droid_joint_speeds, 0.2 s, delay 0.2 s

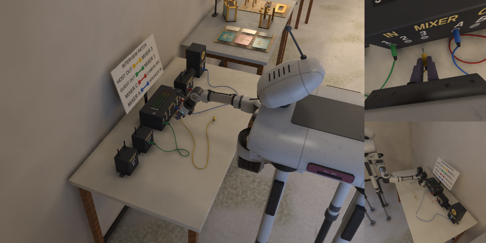R joints 90 86 -96 88 86 -54 -1, 745 -401 53, 50 -1 -87, 0 -100 1, 10. Torso joints 633. Base. Camera 105 1022 1361, 30 -70 -65, -92 -40 0

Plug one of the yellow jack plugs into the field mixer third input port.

[-0.05, -0.01, 0.02, -0.09, 0.02, -0.01, -0.05, 1.00, 0.000, 0.000, 0.000, 0.00]
